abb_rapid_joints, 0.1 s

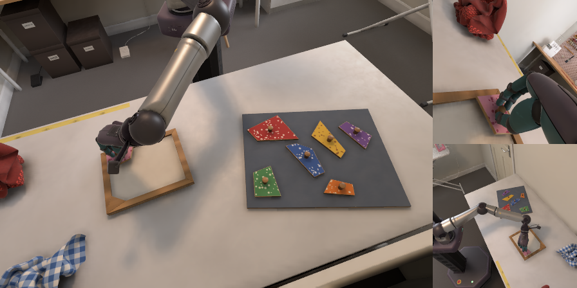R joints -29 87 -74 46 24 82 97, 681 -81 48, -5 -26 -96, -21 -94 26, 8, tips 15 34 124, 24 57 126, 6 58 125, -10 43 56, -22 42 51. Torso joints 648. Camera 982 320 614, -53 -17 -83, -17 98 -9
MoveAbsJ [-29.2,87.4,-73.7,45.7,23.7,81.8,96.6], vmax, fine, tool0;
g_MoveTo 8.3;
Set_thumb [15.1,34.0,124.4];
Set_index [23.8,57.0,125.7];
Set_middle [5.7,57.6,125.2];
Set_ring [-10.2,42.7,56.0];
Set_little [-22.1,42.2,51.1];
Set_torso [647.9];

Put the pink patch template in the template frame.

MoveAbsJ [-29.8,87.5,-73.6,46.6,23.9,80.4,96.8], vmax, fine, tool0;
g_MoveTo 0.0;
Set_thumb [14.9,41.6,122.0];
Set_index [22.9,52.7,124.4];
Set_middle [5.7,53.8,123.5];
Set_ring [-10.3,42.8,55.9];
Set_little [-21.5,41.7,51.4];
